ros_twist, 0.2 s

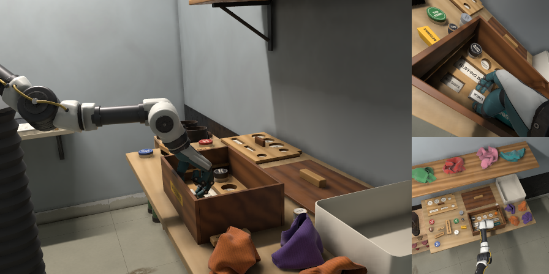R 494 -581 40, -19 5 -98, 96 -19 -20, 29, tips 14 24 124, 24 68 125, 6 69 125, -10 42 57, -22 40 52. Base. Camera 14 -1470 476, 50 82 -27, 85 -53 -6

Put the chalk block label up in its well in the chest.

twist: {linear: {x: 0.000, y: 0.000, z: 0.000}, angular: {x: 0.00, y: 0.00, z: 0.00}}
gripper: {position: 0.032}
thumb: {thumb_x: 0.000, thumb_y: 0.000, thumb_z: 0.000}
index: {index_x: 0.000, index_y: 0.000, index_z: 0.000}
middle: {middle_x: 0.000, middle_y: 0.000, middle_z: 0.000}
ring: {ring_x: 0.001, ring_y: 0.007, ring_z: 0.014}
little: {little_x: 0.000, little_y: 0.000, little_z: 0.000}
cmd_vel: {linear: {x: 0.000, y: 0.000}, angular: {z: 0.00}}
